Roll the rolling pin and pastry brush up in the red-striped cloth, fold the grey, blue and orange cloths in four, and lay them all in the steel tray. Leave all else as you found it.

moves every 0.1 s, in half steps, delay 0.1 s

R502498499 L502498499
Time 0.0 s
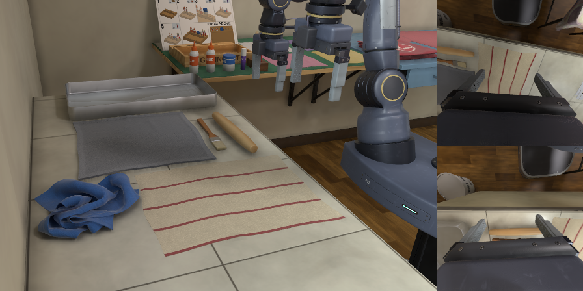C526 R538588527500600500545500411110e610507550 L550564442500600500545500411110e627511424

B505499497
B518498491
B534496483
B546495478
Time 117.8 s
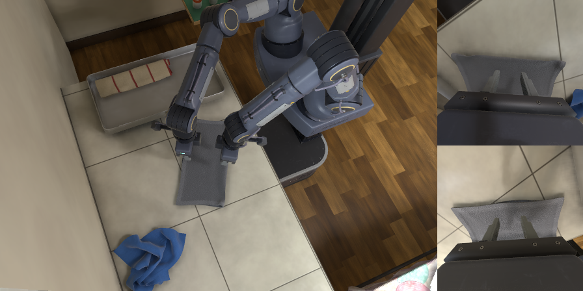C567 R494788366508600499512500599046e515714439 L524788362491600501487500401046e576669378

R502516499500498500500 L499516503500496500500
R506532498500496500500 L497532503499494498500
R507538497501496502500 L497538503499494498500
R507540497499494503500 L497540503499494498500
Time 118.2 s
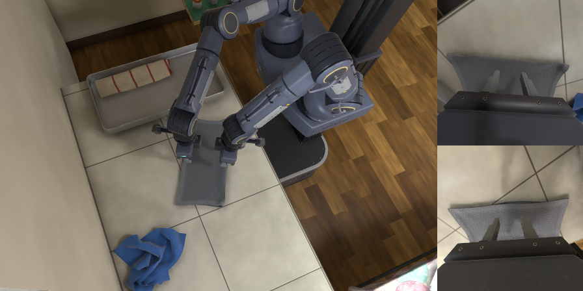C567 R495794365508600500510499599046e515717437 L524794362492600501490500400046e571672378

R507538497499494503500 L498540501500494500500e461524501
R507538497500496500500 L498536501500494500500e465524500
R506522498500498500500 L499522503
R503506501
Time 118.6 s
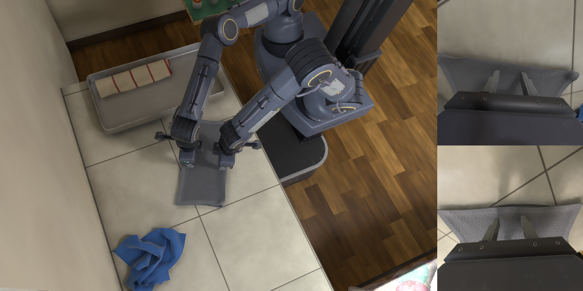C567 R496802364507600500507500600046e516721435 L523802362493600501494500400046e564676378

L501498502500500500500
hold
R501500502 L501500502
R501510502 L501510502
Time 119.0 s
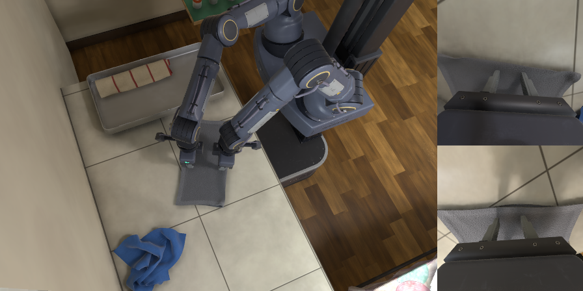C567 R496802364507600500507500600046e516720435 L523802362493600501494500400046e564676378

R501520502 L501518502
R501520502 L501516502
R501512502 L501508502
R502508504 L501504502
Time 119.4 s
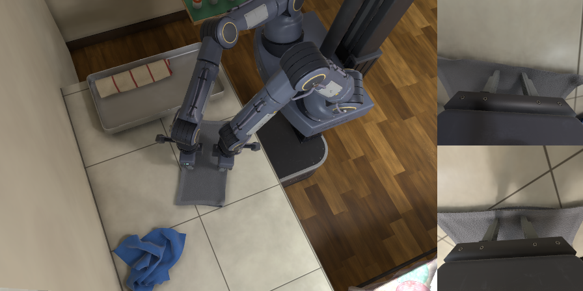C567 R496805364507600499507500600046e516722435 L523805362493600501494500400046e562678377

hold
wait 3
R503508501500498500490 L501504502500500500492
R503508501500498500490
R502506504500500500490 L501502502
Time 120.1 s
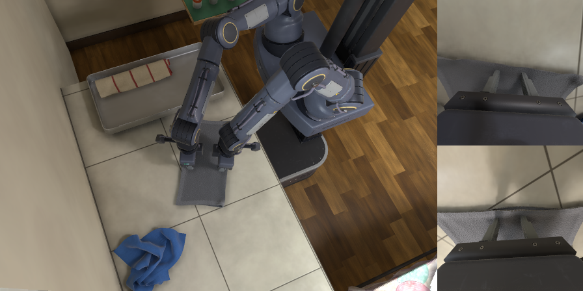C567 R496805363507600499506500600039e516723435 L523805362493600501494500400046e562678377

R502506504500500500504
R502506504500500500504
L501504502500500500503
hold
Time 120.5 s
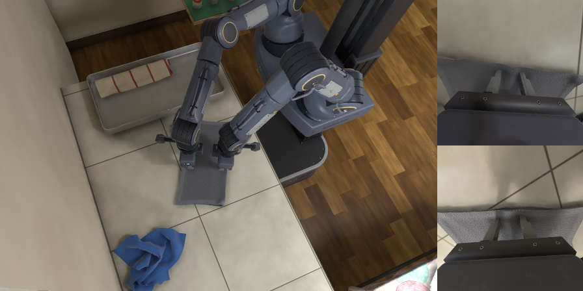C567 R496805364507600499506500600043e515722435 L523805362493600501494500400038e562678377

R503508503500500500496
R503508503500500500491 L502502504500500500496
R503506503
R502506504502500499503 L503504501
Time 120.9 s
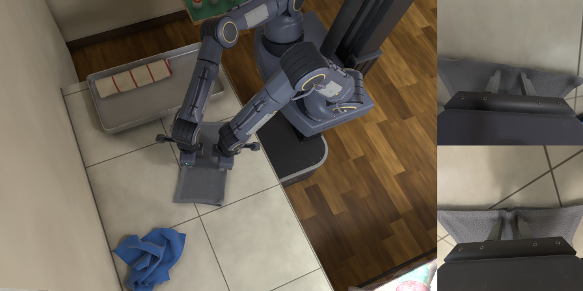C567 R496805364507600499507500600032e515722435 L523805362493600501494500400036e562678377

L503504501500500500491
hold
L502504504500500500503
R503506503500498500493 L502504504500500500497
hold
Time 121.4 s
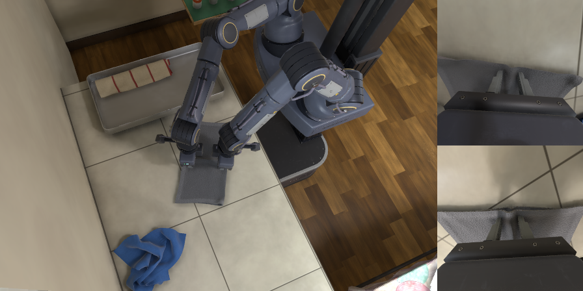C567 R496805364507600500507500600035e516722435 L523805362493600501495500400032e562678377

R503508503500500500500
L503502503
R502506504500500500495 L503504503500500500493
hold
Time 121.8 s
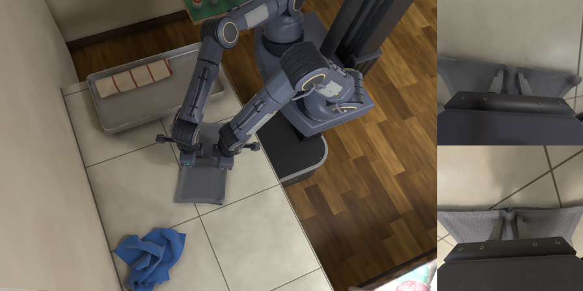C567 R496805364507600499507500600024e516722435 L523805362493600500495500400024e562678377

R502506504500500500494 L501502502499500498496
hold
R503508503500500500494 L503504503500500500493
hold
